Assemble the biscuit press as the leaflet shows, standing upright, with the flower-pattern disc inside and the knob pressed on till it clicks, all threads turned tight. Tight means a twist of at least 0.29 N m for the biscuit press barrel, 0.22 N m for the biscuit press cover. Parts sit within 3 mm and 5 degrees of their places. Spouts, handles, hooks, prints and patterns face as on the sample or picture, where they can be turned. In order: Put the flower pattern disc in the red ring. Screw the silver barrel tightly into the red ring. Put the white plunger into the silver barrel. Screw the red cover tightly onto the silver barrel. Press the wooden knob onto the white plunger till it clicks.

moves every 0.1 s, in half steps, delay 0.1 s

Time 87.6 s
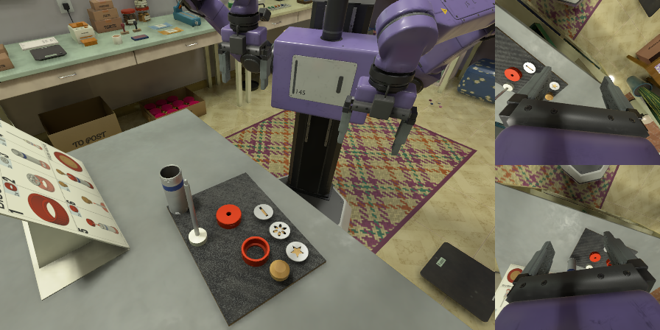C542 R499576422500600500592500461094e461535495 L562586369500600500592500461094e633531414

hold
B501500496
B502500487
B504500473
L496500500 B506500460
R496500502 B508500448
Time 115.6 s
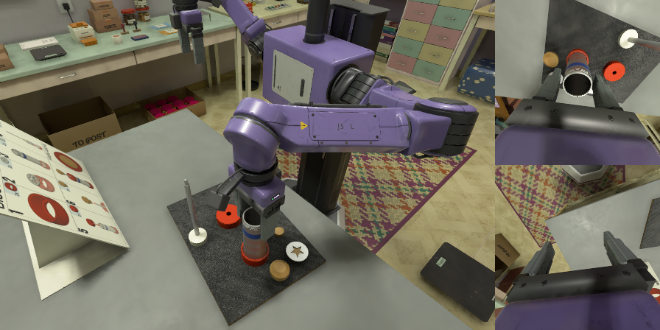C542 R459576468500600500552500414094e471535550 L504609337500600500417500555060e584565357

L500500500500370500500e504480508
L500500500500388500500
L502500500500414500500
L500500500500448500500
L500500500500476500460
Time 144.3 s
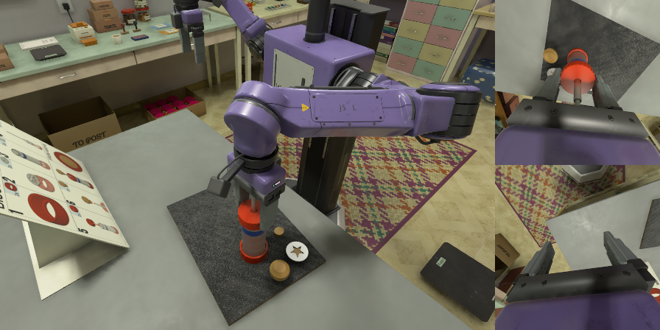C542 R460576469500600500552500414094e471535550 L503604339498600499462500593059e584562358

L502540498502642496500e499542486
L502540496502630496500
L502540496502610496500
L504540492500580494500
L504540490500554494500e496534490
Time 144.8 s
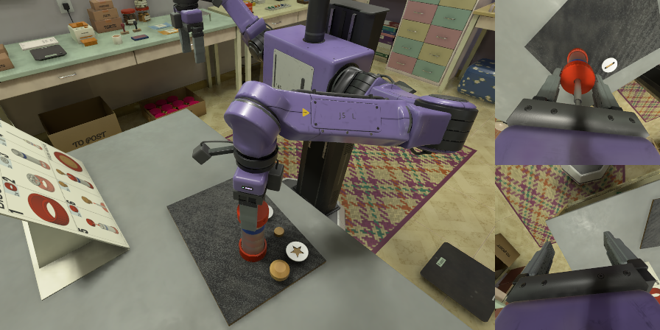C542 R460576470500600499552500414094e471535550 L503604340498600500538501593059e584567356

L504540490500532496500e500536490
hold
hold
hold
hold
L502520494
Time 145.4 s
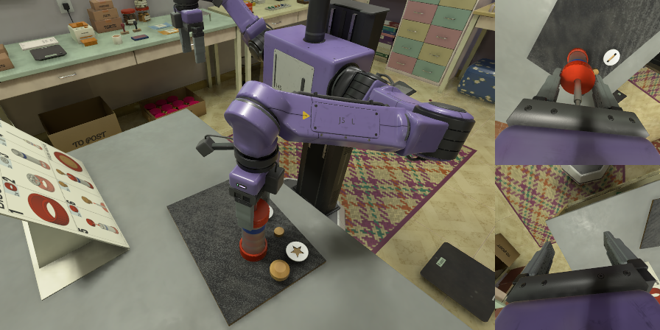C542 R460576470500600500552500414094e471535550 L503604340498600500548501588059e584570355

L502504498
L502500500500506496500
L502500500500504496517
hold
hold
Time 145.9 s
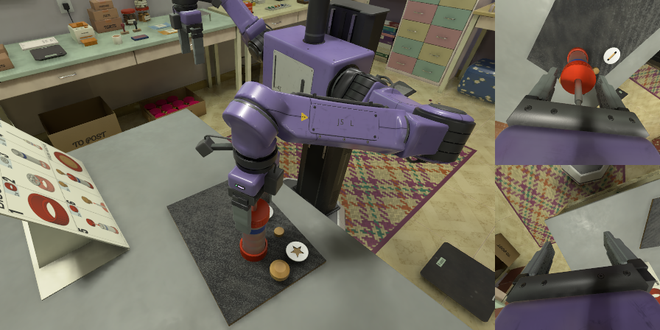C542 R459576468500600500552500414094e471535550 L503604340500600500550500586076e583569356

L500500502498500500500
L500498500
L500480500500492500500
L500458500500478500500
L500426500500452500500
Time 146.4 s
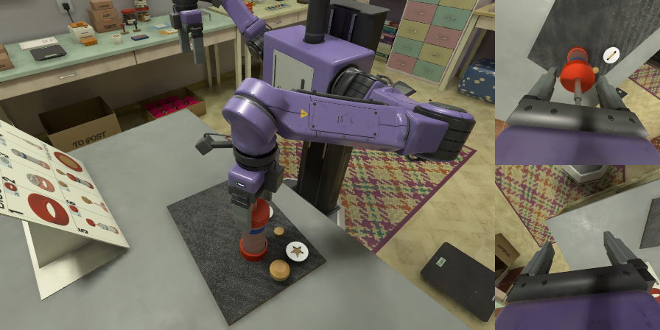C542 R460576468500600500552500414094e471535550 L503601340500600500546500589076e583568356

L500404500500430500500
L502404498500426500500
L508420494500432500480
L523444473500434500500
L538464452500430500500
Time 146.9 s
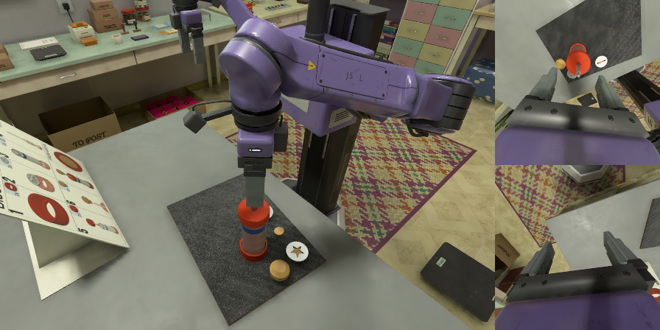C542 R459576469500600500552500414094e471535550 L505583338500600500496500600056e581556360

L549496438500426500500
L551528435500420500500e532518492
L543570446500412500500
L532600458500404498500
L519622475500398498500
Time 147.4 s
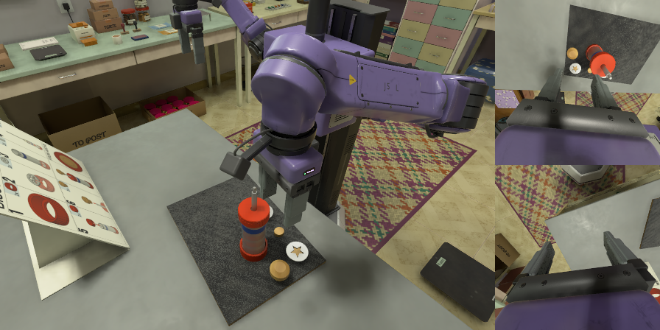C542 R460576468500600500552500414094e471535550 L514591326500600501437499578056e588560359

L509628488498394500500
L504630496498394500500
L502622500498400500500
L500600500500418500500e512528493
L500574500500440500500e506524494
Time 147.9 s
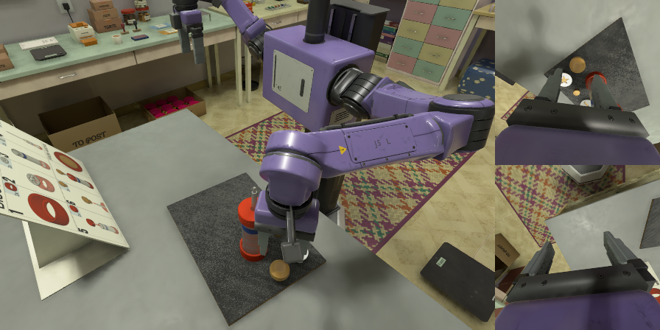C542 R459576468500600500552500414094e471535550 L516618324500600500401500512056e593567357

L500540500500466500500
L500518502
hold
hold
hold
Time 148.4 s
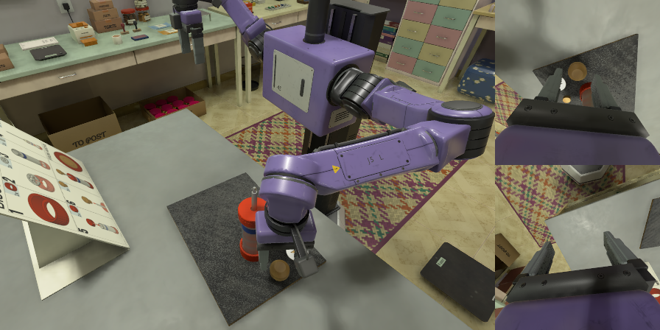C542 R459576468500600500552500414094e471535550 L516623324500600500400500497056e593569357

L500512500
L502526498
L502542500
L502550500
L500544500500500502500
L500534500
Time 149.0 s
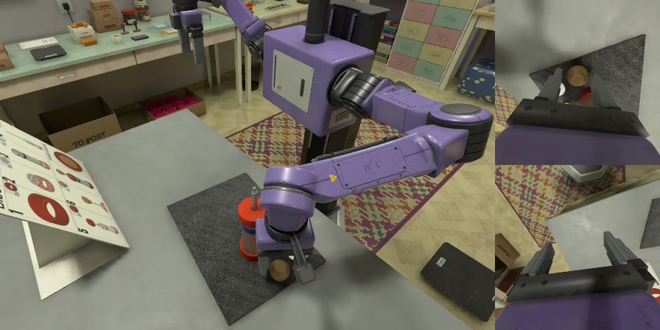C542 R459576468500600500552500414094e471535550 L516631324500600500400500497056e593571356

L500518500
hold
hold
hold
L500500500500500500460
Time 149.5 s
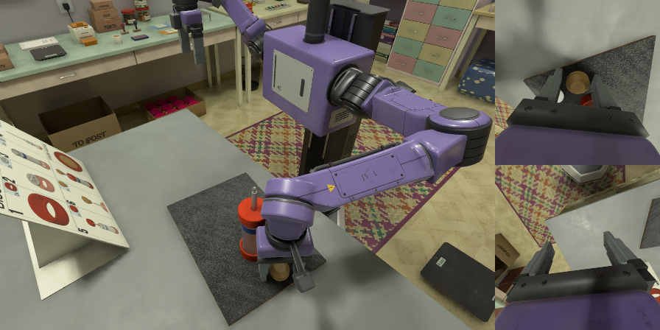C542 R459576468500600500552500414094e471535550 L516634324500600500400500497056e593572356

L500500500500500500460
L500500500500500500460
hold
L500490500
L500474500
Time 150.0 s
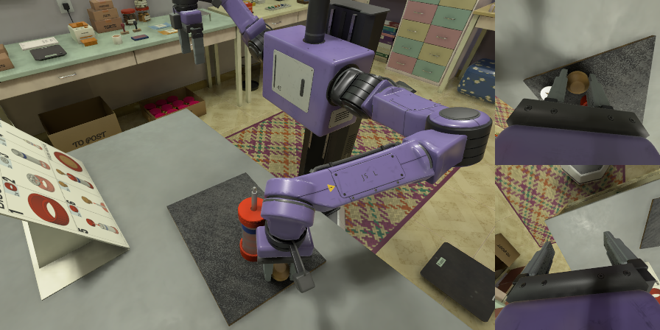C542 R459576468500600500552500414094e471535550 L516634324500600500400500497038e593572356

L500448500
L500418500
L500396500
L500382500
L500378502e485458511
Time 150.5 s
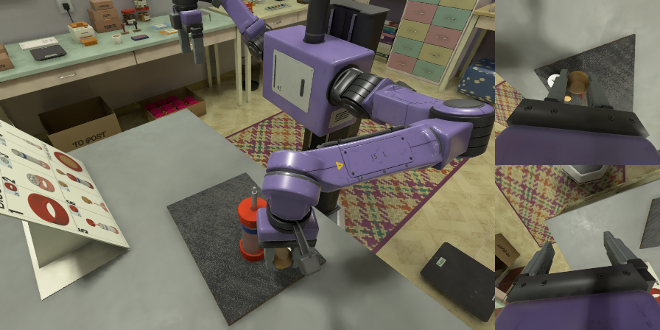C542 R459576468500600500552500414094e471535550 L516616324499600500400499497038e593566358

L500378500e481456513
L496380504
L493382510
L481390523
L468404540
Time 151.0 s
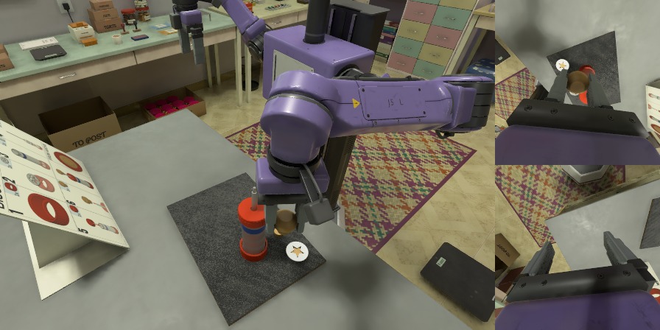C542 R460576468500600500552500414094e471535550 L514587327500600500400500497038e588555362

L457430556
L447456567
L449484563
L462506548e482494503
L477516529
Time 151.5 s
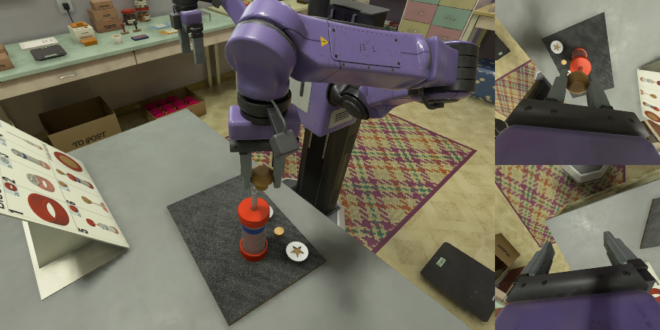C542 R459576469500600500552500414094e471535550 L504581339500600500400500497038e581547366

hold
hold
hold
hold
L500504500
L500508500
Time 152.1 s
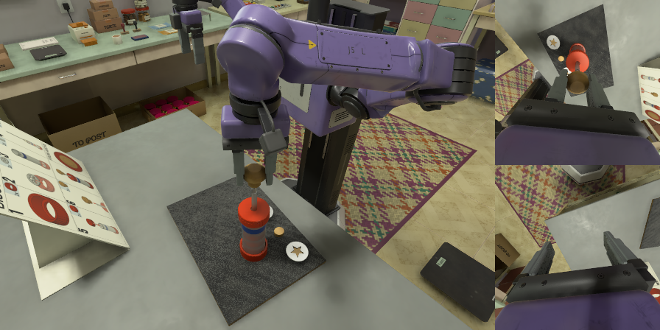C542 R459576468500600500552500414094e471535550 L503582340500600500400500497038e581548365

L500512500
L500512500
L500514500
L500514500
L500514500
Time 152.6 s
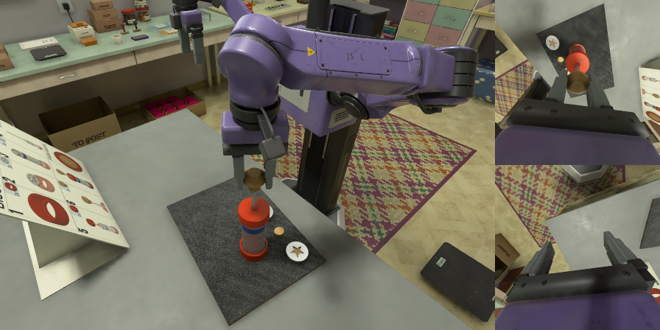C542 R459576468500600500552500414094e471535550 L503585340500600500400500497038e581549365

L500514500
L500514500
L500514500
L500512500
L500518500
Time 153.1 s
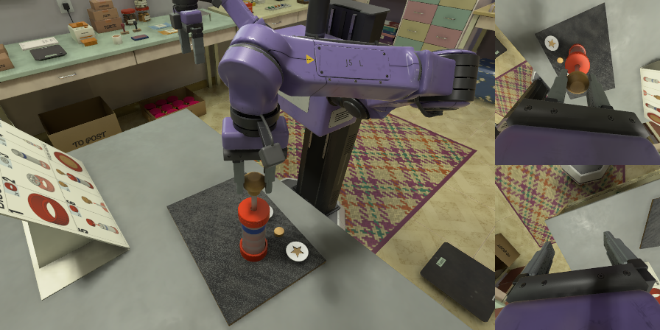C542 R460576469500600500552500414094e471535550 L503587340499600500400499497038e582550364

L500522498
L500526498
L500530498
L500536498
L500540496
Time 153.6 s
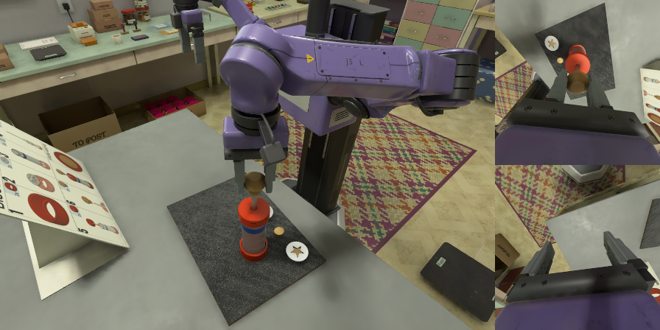C542 R460576469500600500552500414094e471535550 L503587341499600499400499497038e582550364

L500546496
L498550494
L498506494502500498500
hold
hold
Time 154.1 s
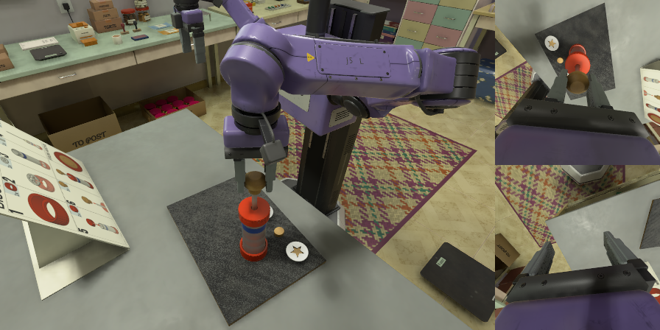C542 R459577468500600500552500414094e471535550 L503587340500600500400500497038e582549364

hold
hold
hold
L500500498
hold
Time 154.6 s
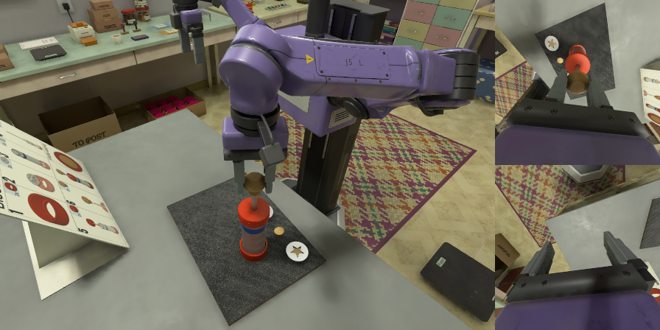C542 R459576468500600500552500414094e471535550 L503587340500600500400500497038e582549364

L500500500500500500500
hold
L500500500500500500518
hold
hold
hold
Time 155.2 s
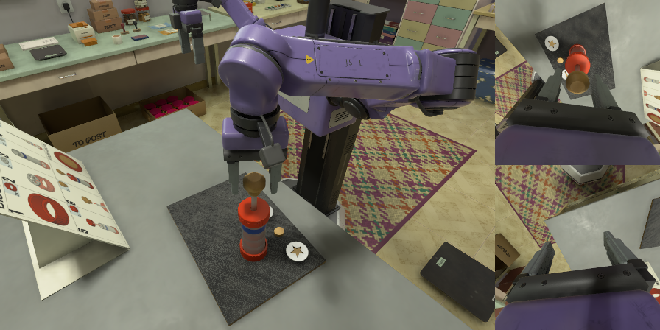C542 R459576468500600500552500414094e471535550 L503587340500600500400500497056e582549364

L500494500
L500480500
L500460500
L502442504
L511434511
L527434529
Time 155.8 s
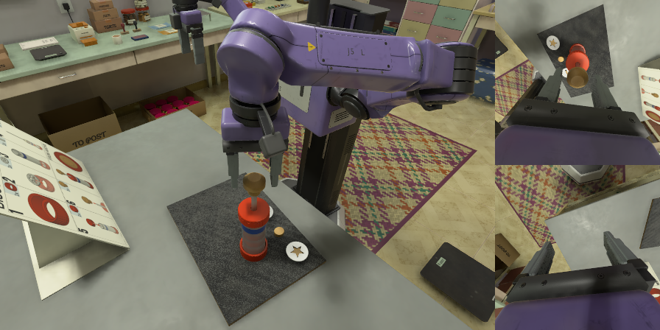C542 R459576468500600500552500414094e471535550 L503580340500600500400500497056e581545367

L538442540
L540454542
L532470534
L517486519
L506496508
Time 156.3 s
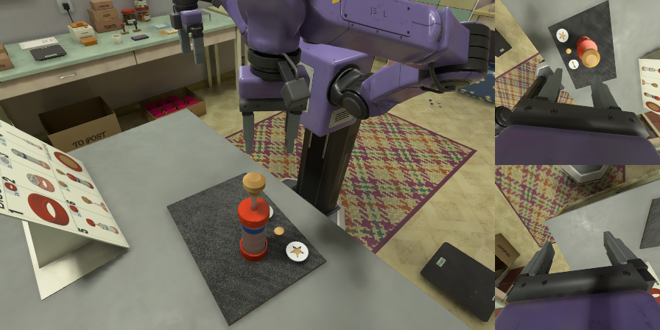C542 R460576468500600500552500414094e471535550 L510569348499600499400499497056e587541371

hold
L500500500
hold
hold
hold
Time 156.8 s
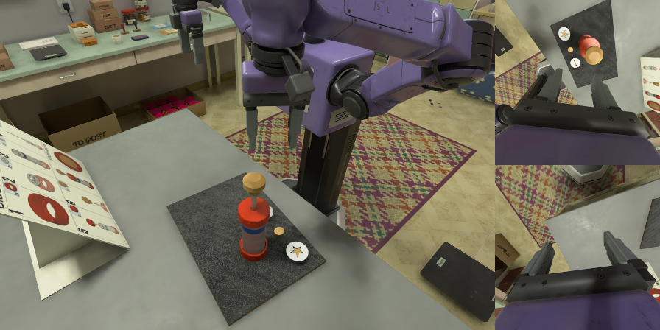C542 R459576468500600500552500414094e471535550 L511569348500600500400500497056e587541371

hold
hold
hold
hold
hold
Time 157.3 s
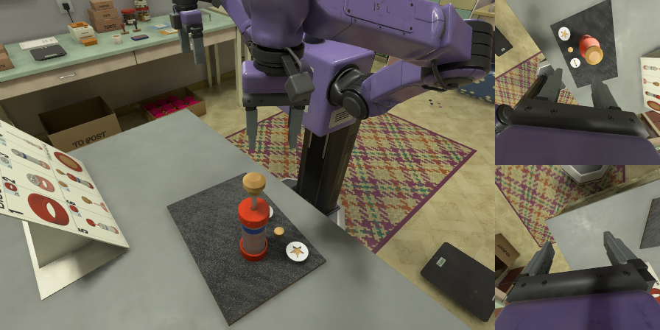C542 R459576468500600500552500414094e471535550 L511569348500600500400500497056e587541371

done
